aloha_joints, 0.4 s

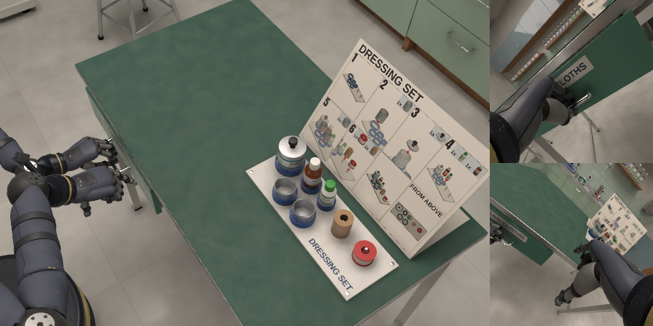R joints 65 68 -90 141 19 -74 84, 438 -217 903, 18 0 -98, 98 0 18, 72, tips 15 -12 123, 15 106 124, 7 43 74, -10 41 66, -21 39 60. L joints 31 20 -87 84 -48 -65 105, 529 15 703, 62 -4 -79, -78 7 -62, 0, tips 16 -40 123, 22 -53 124, 5 -55 124, -12 -56 121, -27 -53 109. Torso joints 683. Base. Camera 305 -891 1895, 35 46 -82, 79 -61 0
[0.545, 0.345, -1.516, 1.473, -0.834, -1.142, 1.828, 0.00, 0.016, -0.040, 0.123, 0.022, -0.053, 0.124, 0.005, -0.055, 0.124, -0.012, -0.056, 0.121, -0.027, -0.053, 0.109, 1.143, 1.182, -1.577, 2.454, 0.327, -1.283, 1.474, 0.75, 0.015, -0.012, 0.123, 0.015, 0.106, 0.124, 0.007, 0.043, 0.074, -0.010, 0.041, 0.066, -0.021, 0.039, 0.060, 0.683, 0.000, 0.000, 0.000]

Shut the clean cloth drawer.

[0.564, 0.345, -1.529, 1.473, -0.818, -1.148, 1.835, 0.00, 0.018, -0.067, 0.109, 0.020, -0.040, 0.119, 0.004, -0.053, 0.123, -0.012, -0.054, 0.120, -0.027, -0.052, 0.109, 1.143, 1.183, -1.577, 2.458, 0.326, -1.286, 1.475, 0.74, 0.015, -0.012, 0.123, 0.015, 0.105, 0.124, 0.007, 0.044, 0.074, -0.010, 0.041, 0.066, -0.021, 0.039, 0.059, 0.683, 0.000, 0.000, 0.000]
